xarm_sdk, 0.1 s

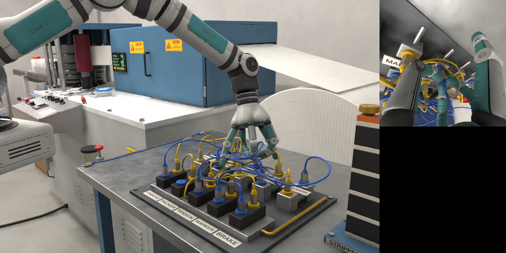R 501 -480 876, -25 -27 -93, -50 -79 36, 12, tips 0 -11 130, 89 -29 145, 10 10 131, -10 12 131, -90 -28 145. Base. Camera -288 -756 1189, 82 50 -26, 51 -86 -3
arm.set_servo_cartesian([501.4, -479.5, 875.8, 159.0, 3.7, -33.6])
arm.set_gripper_position(62)
arm.move_thumb(0.0, -11.5, 130.2)
arm.move_index(89.2, -28.9, 145.2)
arm.move_middle(10.2, 9.9, 131.2)
arm.move_ring(-10.2, 11.8, 131.3)
arm.move_little(-90.4, -27.9, 145.1)
base.move(0.0, 0.0, 0.0)

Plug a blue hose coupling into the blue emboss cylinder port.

arm.set_servo_cartesian([499.6, -480.1, 877.5, 165.2, 2.6, -33.0])
arm.set_gripper_position(1)
arm.move_thumb(0.0, -5.5, 126.2)
arm.move_index(90.1, -29.6, 144.4)
arm.move_middle(4.2, 5.2, 127.0)
arm.move_ring(-4.3, 5.9, 127.3)
arm.move_little(-89.7, -29.2, 145.4)
base.move(0.1, -0.1, 0.0)
